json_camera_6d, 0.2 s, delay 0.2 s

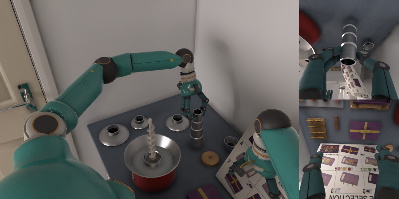R 284 240 769, 5 78 62, -50 -52 70, 126, tips 0 -75 146, 12 74 147, -12 74 147. L 191 61 1125, 27 93 27, 85 -36 38, 29, tips 0 23 144, 12 -24 146, -12 -23 146. Base. Camera 924, -5 -78 -62
{"right": {"position": [0.284, 0.240, 0.769], "rotation": [-0.864, 0.346, -0.365, -0.500, -0.516, 0.695], "gripper": 0.126, "thumb": [0.000, -0.075, 0.146], "index": [0.012, 0.074, 0.147], "middle": [-0.012, 0.074, 0.147]}, "left": {"position": [0.191, 0.061, 1.125], "rotation": [-0.452, -0.127, 0.883, 0.852, -0.356, 0.384], "gripper": 0.029, "thumb": [0.000, 0.023, 0.144], "index": [0.012, -0.024, 0.146], "middle": [-0.012, -0.023, 0.146]}, "base": [0.000, 0.000, 0.000]}

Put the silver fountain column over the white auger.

{"right": {"position": [0.284, 0.240, 0.769], "rotation": [-0.864, 0.346, -0.365, -0.500, -0.516, 0.695], "gripper": 0.126, "thumb": [0.000, -0.075, 0.146], "index": [0.012, 0.074, 0.147], "middle": [-0.012, 0.074, 0.147]}, "left": {"position": [0.190, 0.044, 1.112], "rotation": [-0.451, -0.126, 0.884, 0.852, -0.357, 0.384], "gripper": 0.015, "thumb": [0.000, 0.000, 0.135], "index": [0.012, -0.004, 0.139], "middle": [-0.012, -0.005, 0.140]}, "base": [0.000, 0.000, 0.000]}
